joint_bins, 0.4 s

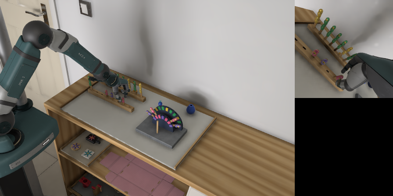R joints -78 33 110 -1 -13, 175 562 73, 14 -1 -99, 3 100 0, 13, tips 15 27 125, 15 66 125, 6 44 74. Torso joints 596. Base. Camera 1012 -413 1075, -45 64 -62, 82 58 0

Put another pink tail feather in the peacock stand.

128 130 128 126 128 34 128 128 128 128 128 128 128 128 128 128 128 128 128
